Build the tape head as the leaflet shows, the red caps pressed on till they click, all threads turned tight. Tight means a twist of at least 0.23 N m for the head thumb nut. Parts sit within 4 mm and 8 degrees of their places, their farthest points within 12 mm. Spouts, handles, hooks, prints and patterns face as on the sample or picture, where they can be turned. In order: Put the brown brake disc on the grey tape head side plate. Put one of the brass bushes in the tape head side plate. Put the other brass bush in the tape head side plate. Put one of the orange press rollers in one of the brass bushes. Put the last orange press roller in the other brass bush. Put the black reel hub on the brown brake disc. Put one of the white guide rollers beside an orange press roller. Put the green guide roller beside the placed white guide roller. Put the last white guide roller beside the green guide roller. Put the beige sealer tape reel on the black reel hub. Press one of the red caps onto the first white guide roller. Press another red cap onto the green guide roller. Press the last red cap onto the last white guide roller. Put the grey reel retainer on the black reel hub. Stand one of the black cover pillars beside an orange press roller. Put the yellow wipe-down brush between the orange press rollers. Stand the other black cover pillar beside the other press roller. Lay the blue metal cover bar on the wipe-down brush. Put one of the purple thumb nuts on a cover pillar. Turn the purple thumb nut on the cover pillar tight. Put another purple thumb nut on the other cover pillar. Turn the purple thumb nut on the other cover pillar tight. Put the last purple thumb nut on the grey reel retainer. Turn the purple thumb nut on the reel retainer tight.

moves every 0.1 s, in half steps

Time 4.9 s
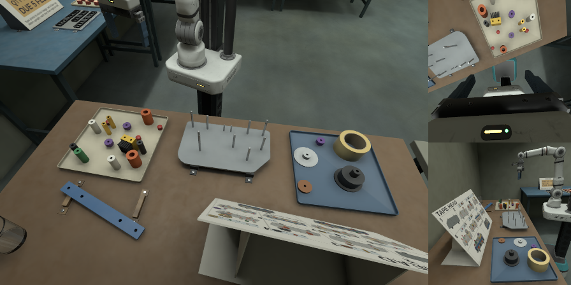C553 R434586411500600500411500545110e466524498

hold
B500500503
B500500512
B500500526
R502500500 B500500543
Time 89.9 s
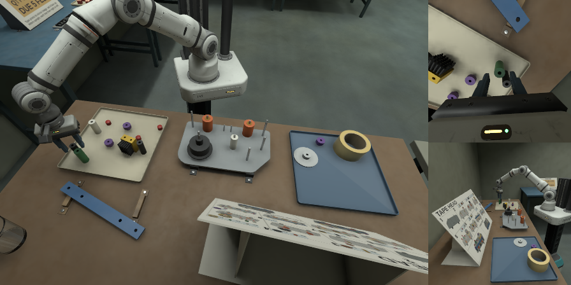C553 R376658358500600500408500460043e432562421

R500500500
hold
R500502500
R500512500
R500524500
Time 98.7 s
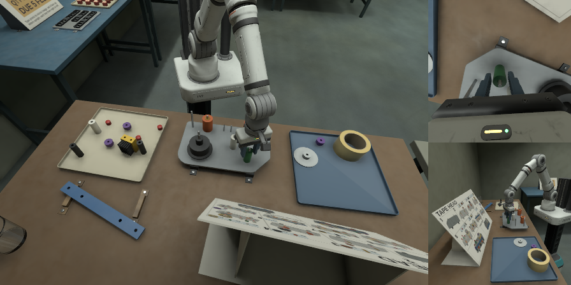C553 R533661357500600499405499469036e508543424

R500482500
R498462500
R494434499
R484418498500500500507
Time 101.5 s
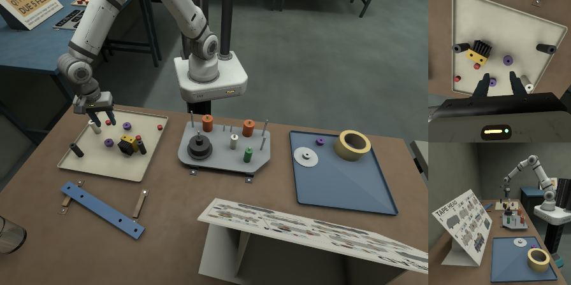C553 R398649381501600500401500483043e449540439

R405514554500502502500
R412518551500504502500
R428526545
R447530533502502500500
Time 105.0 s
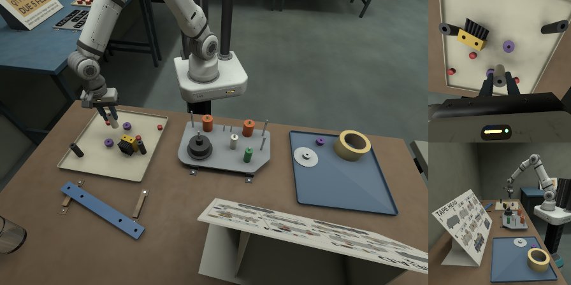C553 R403653391499600500401499486026e451537443

R613482483
R613482483
R613482483
R613482483
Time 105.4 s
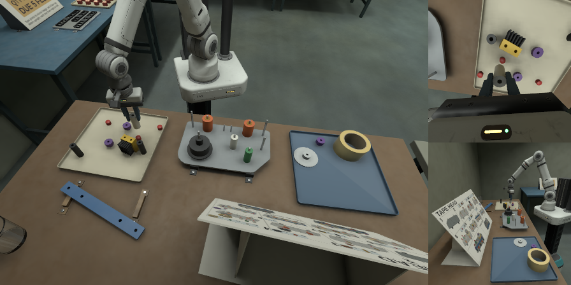C553 R427650387499600500401499486026e464531446

R613482483
R613482483
R613482481
R613482481
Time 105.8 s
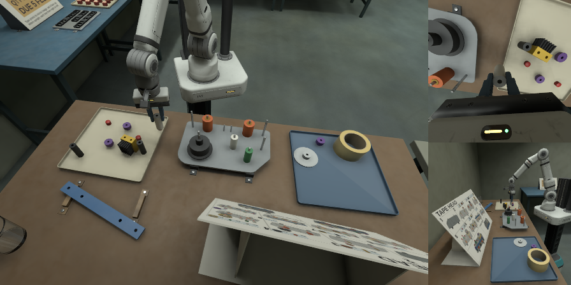C553 R451646384499600500401499486026e475528450

R613482481
R615482484
R615482484
R613484481
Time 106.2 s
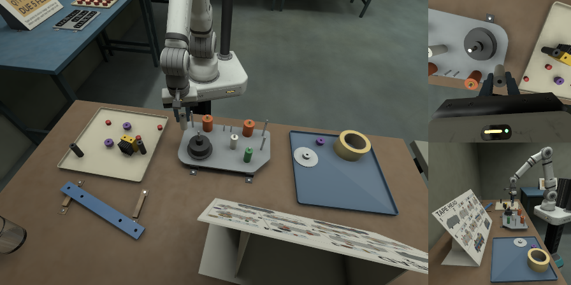C553 R472643381499600500401499486026e483527452

R613482481
R613482481
R615482482
R615482482
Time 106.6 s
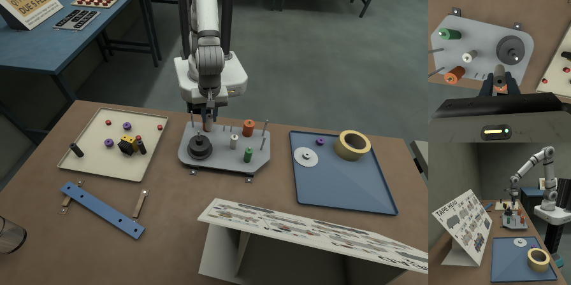C553 R499639377499600500401499486026e489527452

R613482481
R613482481
R615484482
R615486482
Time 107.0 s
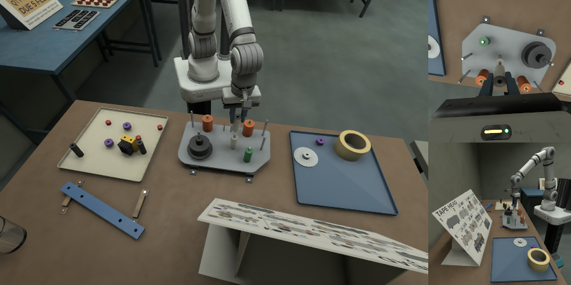C553 R523635373499600500401499486026e497528448

R611490483
R605496484
R588508486
R568518489
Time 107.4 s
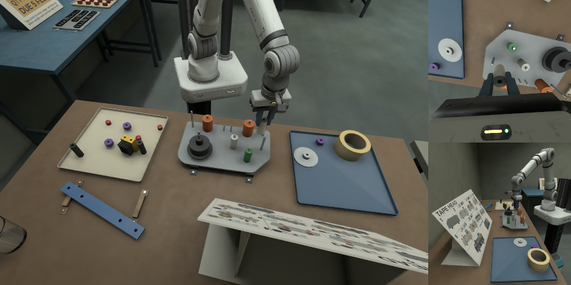C553 R544635370499600500401499486026e505532442

R541522493
R517520496
R504512499
hold
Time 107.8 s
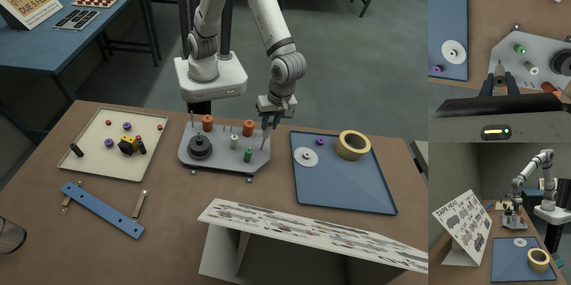C553 R548639369500600500401500486026e509534439

hold
R500500500
hold
R500506500
R500512502
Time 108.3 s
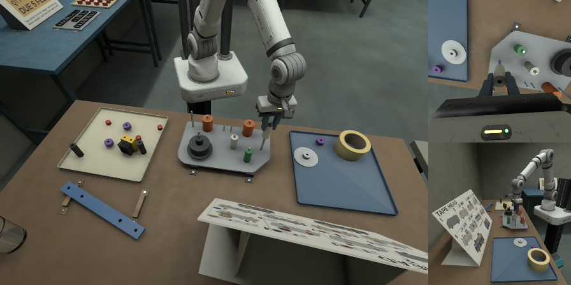C553 R548640369500600500401500486026e509534439

R500514502
R500514500
R500520500
R500528500
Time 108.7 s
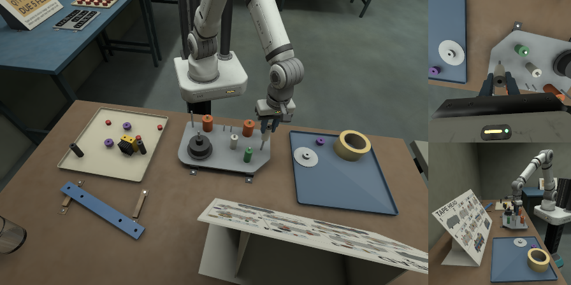C553 R548644369500600500401500486026e510535438

R500538500
R500546500498500500500
R500548500
R500544500
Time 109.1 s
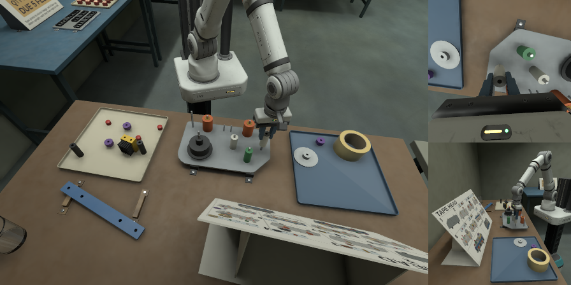C553 R548652369500600499401500486026e512538434

R498540500
R500534500
R500526500
R500520500
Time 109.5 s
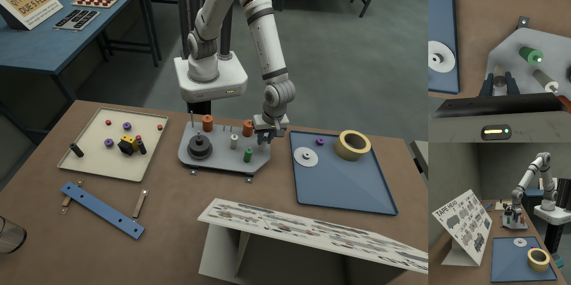C553 R548659369500600499401500486026e514540430

R498510500
hold
R500500500
hold
R500500500500500500510
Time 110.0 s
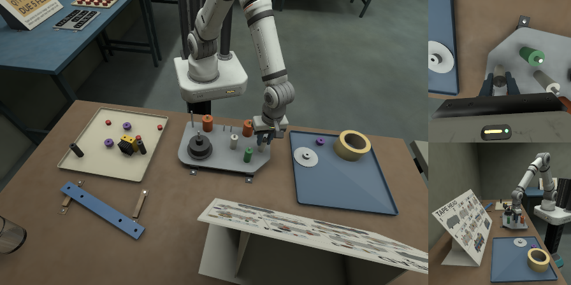C553 R548661369500600499401500486026e514541430

hold
hold
hold
hold
hold
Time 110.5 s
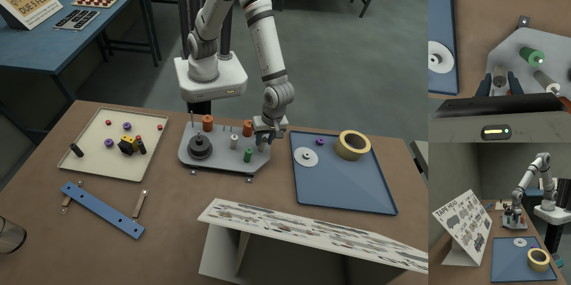C553 R547661369500600499401500486036e514541430

R500484500
R502466500
R506444501
R516432504
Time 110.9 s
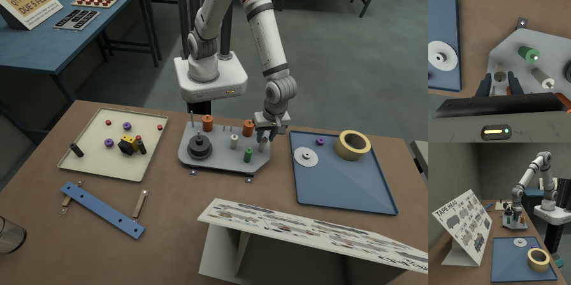C553 R548654369500600499401500486036e513538433

R547438503
R577456504
R600478505
R605494506
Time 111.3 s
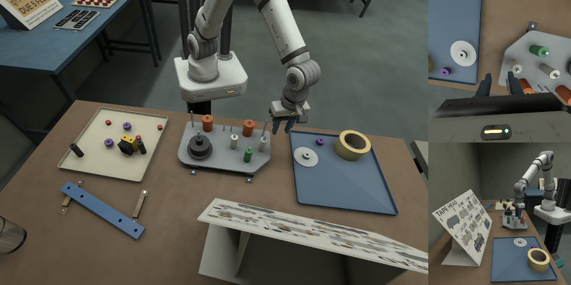C553 R562644370500600499401500486036e517538435

R605504508
R603508508
R603510506
R605510506
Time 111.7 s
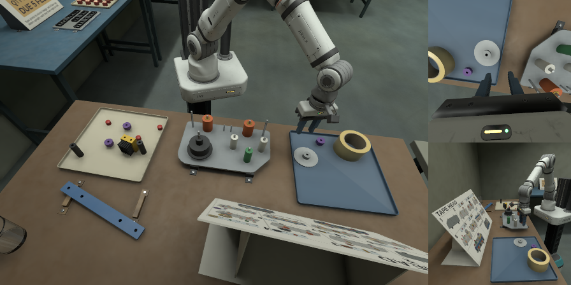C553 R584646371499600499401499486036e529545432

R605510506
R605510506
R603512506
R601516507
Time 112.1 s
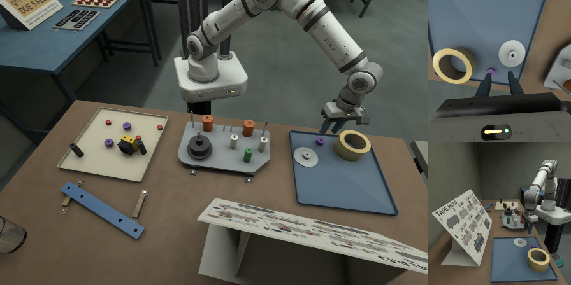C553 R604647372499600499401499486036e542556430

R595522506
R585526506
R565534505
R543540502
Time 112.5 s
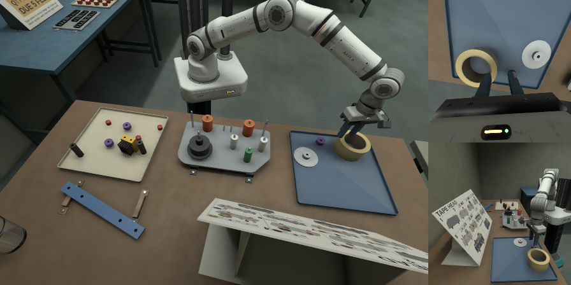C553 R624652373499600499401499486036e554570428

R520534501
R506524499
R498512500
hold
